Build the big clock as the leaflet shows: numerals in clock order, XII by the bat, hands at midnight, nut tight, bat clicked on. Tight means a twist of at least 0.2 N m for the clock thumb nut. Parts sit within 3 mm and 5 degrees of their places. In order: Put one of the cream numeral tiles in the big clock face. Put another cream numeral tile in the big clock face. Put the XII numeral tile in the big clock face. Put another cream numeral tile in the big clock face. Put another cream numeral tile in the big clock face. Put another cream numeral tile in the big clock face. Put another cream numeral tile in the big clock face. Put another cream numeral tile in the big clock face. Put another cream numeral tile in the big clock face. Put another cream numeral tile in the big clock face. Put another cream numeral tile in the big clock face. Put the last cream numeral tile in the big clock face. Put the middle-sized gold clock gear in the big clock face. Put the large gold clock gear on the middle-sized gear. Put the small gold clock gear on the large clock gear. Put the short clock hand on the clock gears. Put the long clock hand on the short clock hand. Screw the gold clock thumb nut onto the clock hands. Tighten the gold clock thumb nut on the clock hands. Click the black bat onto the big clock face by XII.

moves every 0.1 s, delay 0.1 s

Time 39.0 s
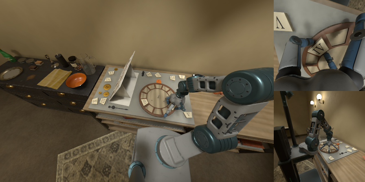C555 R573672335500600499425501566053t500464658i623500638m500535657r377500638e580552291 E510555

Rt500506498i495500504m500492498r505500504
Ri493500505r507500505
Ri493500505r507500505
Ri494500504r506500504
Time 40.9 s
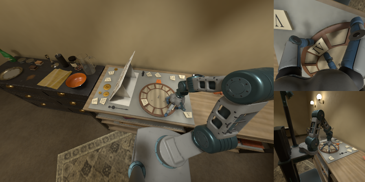C555 R573673335500600500423500564053t500464656i615500645m500535657r385500645e580552291 E510555

Rt500498501
Rr498500498
R500499500t500497500m500501500
R500493500t500496500
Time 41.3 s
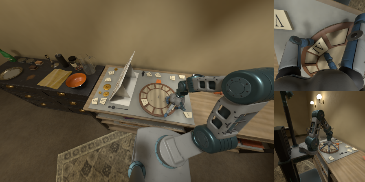C555 R573672335500600500423500564056t500463657i623500639m500538657r378500639e580552291 E510555

R503489505500502500500t500498500r499500500
R509488514500506500500i501500499m500501500r499500499
R517491526500511500500t500501500r499500499
R524496537500515500500
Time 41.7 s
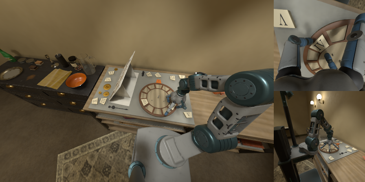C555 R574668338500600500426500567060t500460657i623500639m500538657r377500639e581551289 E510555

R528499545500518500500i501500499
R530500548500519500500
R531500548500520500500
R531500548501520500500
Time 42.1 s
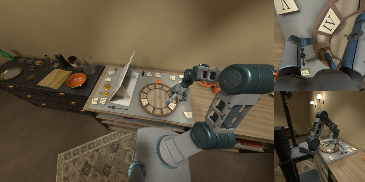C555 R585667355500600499444500583059t500461657i624500638m500539657r376500638e584555301 E510555

R531500548501520499500
R530500548501519499500
R530500548501519499500
R531500548501520499500
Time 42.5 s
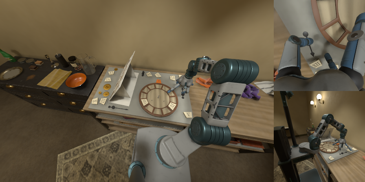C555 R599666375500600499470501596059t500461657i624500638m500539657r376500638e588563316 E510555

R529500545501519500500
R526500540501516500500
R520502532501513499500
R514506522501509499500
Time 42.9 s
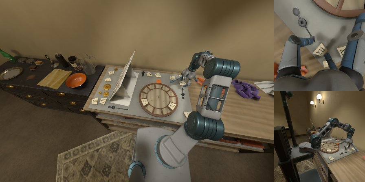C555 R611665393499600499497501600059t500461657i624500638m500539657r376500638e592573330 E510555

R507507513501505499500
R503505505
hold
R500501500
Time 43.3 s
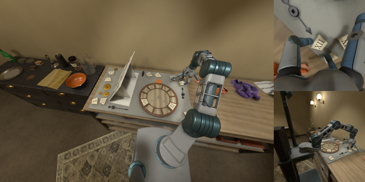C555 R615667400500600500506500600059t500461657i624500638m500539657r376500638e593579336 E510555

hold
R500503500
R499513501500501500500
R499523502e503512503
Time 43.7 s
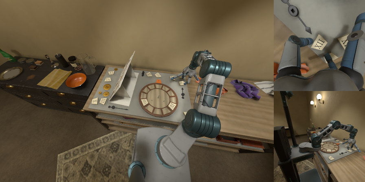C555 R615668400500600500506500600059t500461657i624500638m500539657r376500638e593578336 E510555

R500524502e503511503
R501518499t500506500m500495500
R500509500t500512500m500489500
R499505500t500508500m500492500
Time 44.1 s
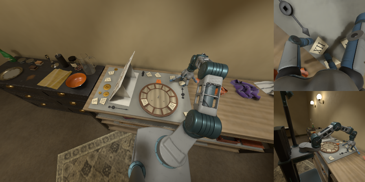C555 R615676400500600500507500600057t500462657i624500638m500538657r376500638e594583337 E510555

Rt500502499i499500501m500496499r501500501
R500500500t500502498i495500504m500494497r504500504
R500495500i493500506r507500506
R499489500500498500500t500506499i493500506m500492498r507500506
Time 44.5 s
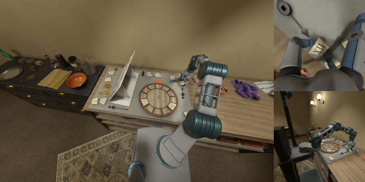C555 R615677400500600500507500600047t500467657i623500640m500533657r377500639e594583337 E510555

R493487498500492500500i493500505r507500506
R487488497500484500500t500506498i493500505r506500505
R479492496500473500500i494500505r504500503
R474496496500466500500t500505498i493500505
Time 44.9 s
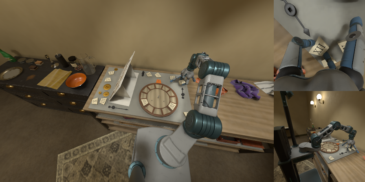C555 R612672399500600500495500600046t500469657i613500647m500533657r386500646e593580336 E510555

R470498495500462500500
R469498494499461500500i499500501m500491497
R469498494499460500500
R469499494500460500500
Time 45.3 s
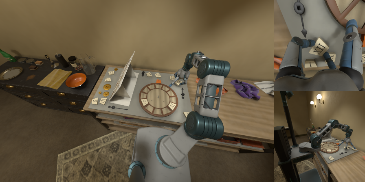C555 R600670398500600500445500584046t500469657i608500651m500533657r388500648e587576333 E510555

R469498494500460500500i502500498e488494492
R469498494500461500500e488495493
R469498494500461500500e488495492
R469498494500460501500
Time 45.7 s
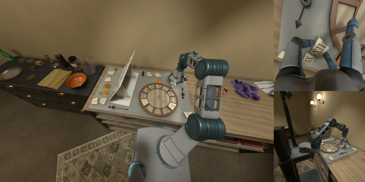C555 R587669395500600500408500540045t500469657i610500649m500533657r388500648e582573331 E510555

R469498494499460500500
R470498495500460500500
R468499495500460500500
R470498493500460500500
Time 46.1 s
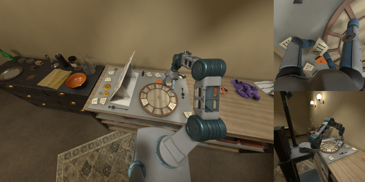C555 R574667393500600500402500482045t500469657i611500649m500533657r388500648e577571328 E510555

R469498494500460500500
R470498494500461500500
R472499495500465500500
R476500496500470500500
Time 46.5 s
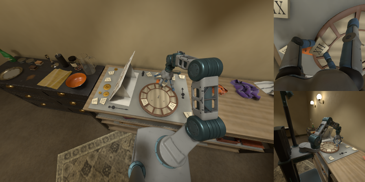C555 R562666391500600500428500431045t500469657i611500649m500533657r388500648e571569327 E510555

R483503497499478500500
R489506497499485500500
R495506499500493500500
hold
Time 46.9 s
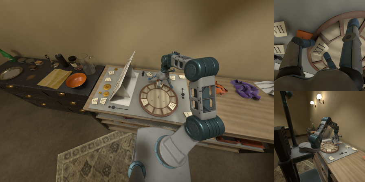C555 R554667389500600499455499411045t500469657i611500649m500533657r388500648e567569327 E510555

hold
R500501500
hold
R500504500500498500500
R499509500499495500500
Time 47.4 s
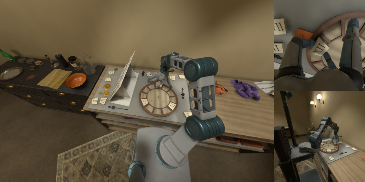C555 R553667389500600500457500410045t500469657i611500649m500533657r388500648e567569327 E510555

R499512500498495500500
R499512501499497500500
R500509500
R500505499t500504499i501500499m500490496
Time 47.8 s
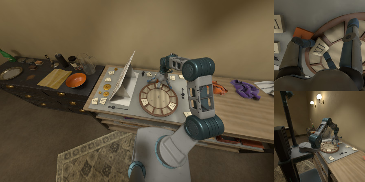C555 R553672389500600498462498407045t500469657i611500649m500533657r388500648e566571329 E510555

R500503500t500502500m500495499
Rt500501500i499500500m500501500
Rt500498500i499500500m500503500
Rt500495500m500504500
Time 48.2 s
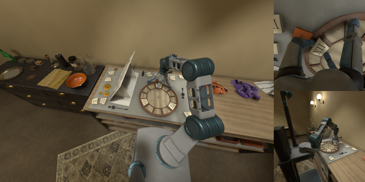C555 R553672389500600498462499407047t500469657i611500649m500535658r388500648e566572330 E510555

Ri499500501
Ri498500502
hold
Rt500498500i501500499
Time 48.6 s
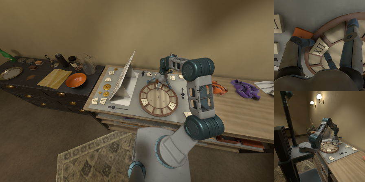C555 R553672389500600498462499407054t500465657i609500650m500538658r388500648e566572330 E510555

hold
hold
Ri501500500
Rt500498501
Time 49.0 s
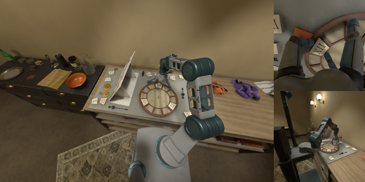C555 R553672389500600498462499407055t500464657i610500649m500538658r388500648e566572330 E510555

hold
R500500500
R500496500
R501491501t500499500i502500499r499500499
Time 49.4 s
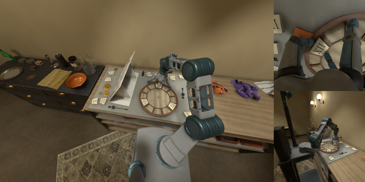C555 R553672389500600498462499407056t500463657i611500649m500538658r388500648e566572330 E510555

R501487510500504500500i507500494r494500495
R502488521500510500500i507500495e500505509
R502493535500516500500i506500495r491500493e498515520
R503497545500521500500i506500495
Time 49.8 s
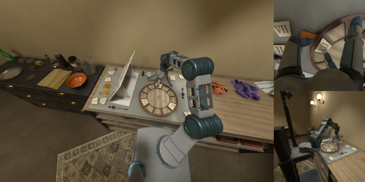C555 R554667395500600498454499411057t500462657i616500645m500538658r383500644e567572331 E510555

R504498552501524500500i506500495r495500495
R504499553501524500500i505500495
R504499548501522499500r498500498
R504500541501519499500i502500498
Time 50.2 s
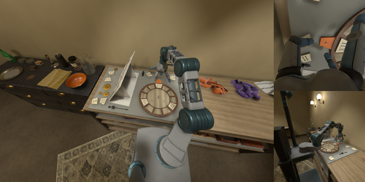C555 R556665416499600499427499432057t500462657i622500640m500538658r377500639e564582345 E510555

R502504530501514500500
R502507519502509500500
R501506509
R500503503
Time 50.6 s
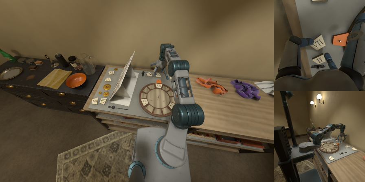C555 R557667427500600500416499446057t500462657i624500639m500538658r376500638e560593356 E510555

hold
R500501500500500500500
hold
R500501500
hold
R500508500
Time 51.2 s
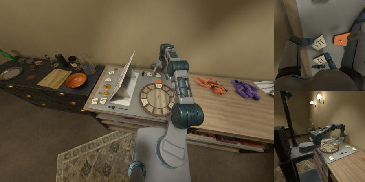C555 R557667428500600500416500446057t500462657i624500639m500538658r376500638e559594356 E510555

R500520501
R500525502
R500522501
R499514500t500510500m500494500
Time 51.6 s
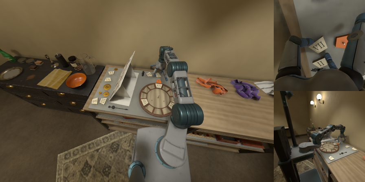C555 R557673428500600500416500446057t500462657i624500639m500538658r376500638e559597357 E510555

hold
Rt500505500m500494500
Rm500498499
Rt500503498i499500501m500493497r501500501
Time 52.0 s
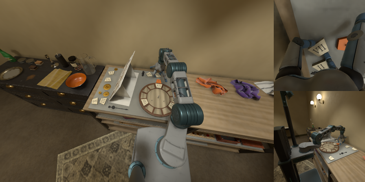C555 R556677428500600500416500446046t500469658i624500639m500534658r376500638e559598358 E510555

Rt500505498i495500504m500491497r505500504
R500498500t500506498i493500506r507500506
R500492500500501500500i493500506r507500506
R499486495500505500500i493500505r507500505
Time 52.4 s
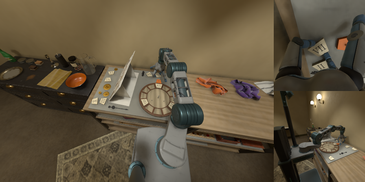C555 R556676428500600500416500446045t500470657i619500643m500533657r381500643e559598357 E510555

R496484486500511500500i493500505r507500505
R493484474500520500500e506468478
R489486463500529500500i493500505r507500505
R487489455499535500500i493500504r507500504
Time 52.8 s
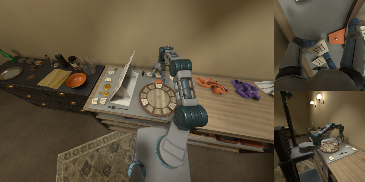C555 R554669421500600501406500466045t500470657i611500648m500533658r389500648e560589352 E510555

R485492451499538500500
R485495450499539501500
R485495450499540501500i496500502r504500502
R485495450499540501500
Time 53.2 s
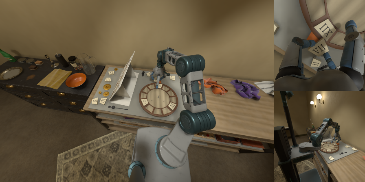C555 R548666401500600501402500520045t500470657i605500652m500533658r395500652e561573338 E510555

R484495450499539501500
R485495450499539501500
R485495450498540501500
R485495450498540500500e503483466
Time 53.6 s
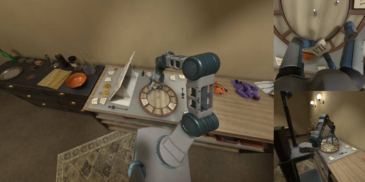C555 R542663380500600502429499570045t500470657i602500653m500533658r398500653e561562323 E510555

R484495450499539500500
R485498450499539501500
R485503451499539501500
R485507451498539501500
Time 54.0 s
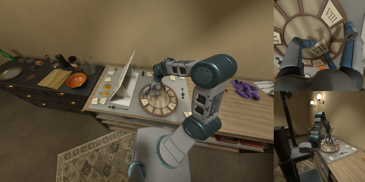C555 R535661360500600501478499598045t500470657i602500654m500533658r398500653e562555309 E510555

R485508450499539501500
R486508453499537500500
R487508459499533500500
R489509469499526501500
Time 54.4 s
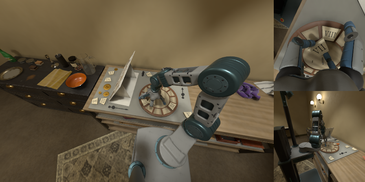C555 R529664340501600501532499595045t500470657i602500654m500533658r398500653e562551299 E510555

R493510478499518501500
R497509487499510500500
hold
R500502499
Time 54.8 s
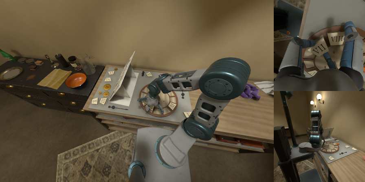C555 R526668331501600500553499585045t500470657i602500654m500533658r398500653e561551296 E510555

R500501500
hold
R500502500
R499507500500501501500
R499512499
